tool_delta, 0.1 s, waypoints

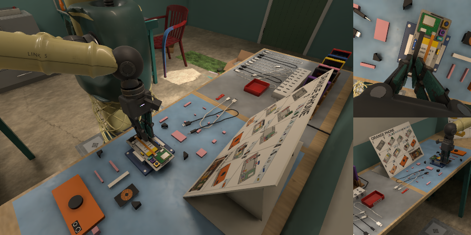R -110 426 401, 8 99 -10, -71 -1 -71, 11. Base. Camera 480, -1 67 74, 100 1 0

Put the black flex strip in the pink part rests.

R501500496501499500489 B500500500
